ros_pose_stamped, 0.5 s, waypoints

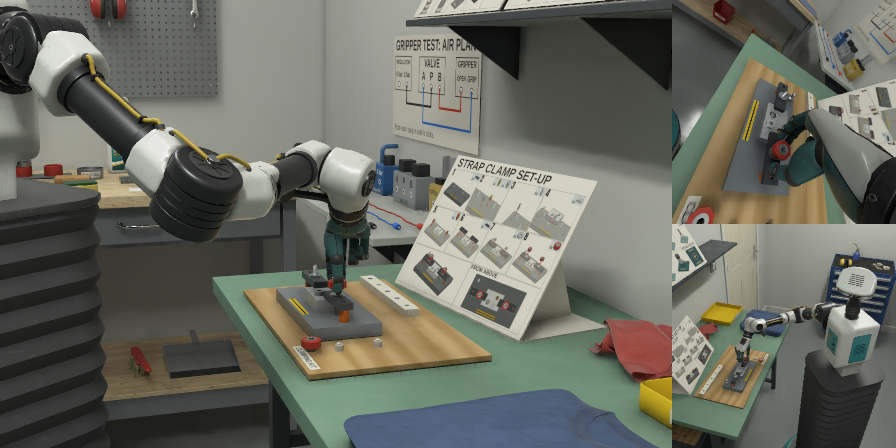R 411 -395 95, 0 -1 -100, 77 64 -1, 36, tips 15 21 125, 24 72 125, 6 72 125, -10 40 65, -21 39 59. Base. Camera -741 -1287 481, 77 60 -19, 61 -79 0
pose: {position: {x: 0.4112, y: -0.3950, z: 0.0949}, orientation: {x: 0.423, y: 0.906, z: -0.005, w: 0.000}}
gripper: {position: 0.0364}
thumb: {thumb_x: 0.0152, thumb_y: 0.0209, thumb_z: 0.1246}
index: {index_x: 0.0235, index_y: 0.0725, index_z: 0.1250}
middle: {middle_x: 0.0063, middle_y: 0.0721, middle_z: 0.1251}
ring: {ring_x: -0.0102, ring_y: 0.0403, ring_z: 0.0652}
little: {little_x: -0.0212, little_y: 0.0392, little_z: 0.0593}
base: {forward: 0.0000, left: 0.0000, turn_left: 0.000}

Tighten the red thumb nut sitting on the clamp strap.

pose: {position: {x: 0.4131, y: -0.3933, z: 0.0952}, orientation: {x: 0.049, y: 0.999, z: -0.001, w: 0.000}}
gripper: {position: 0.0260}
thumb: {thumb_x: 0.0152, thumb_y: 0.0269, thumb_z: 0.1246}
index: {index_x: 0.0235, index_y: 0.0685, index_z: 0.1250}
middle: {middle_x: 0.0063, middle_y: 0.0672, middle_z: 0.1251}
ring: {ring_x: -0.0103, ring_y: 0.0399, ring_z: 0.0656}
little: {little_x: -0.0215, little_y: 0.0394, little_z: 0.0586}
base: {forward: -0.0001, left: 0.0000, turn_left: 0.000}
